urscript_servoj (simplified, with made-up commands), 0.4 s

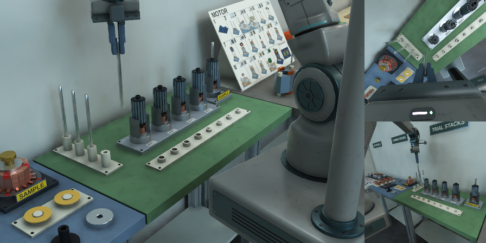R joints 7 27 34 90 -16 68 56, 557 158 1074, 0 0 -100, -44 -90 0, 8. Torso joints 521. Camera -407 765 1407, 69 -58 -43, -65 -76 -1
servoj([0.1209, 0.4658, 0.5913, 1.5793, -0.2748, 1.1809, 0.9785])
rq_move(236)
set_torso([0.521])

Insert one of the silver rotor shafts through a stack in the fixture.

servoj([0.2198, 0.4625, 0.5624, 1.5148, -0.2581, 1.2388, 0.8327])
rq_move(255)
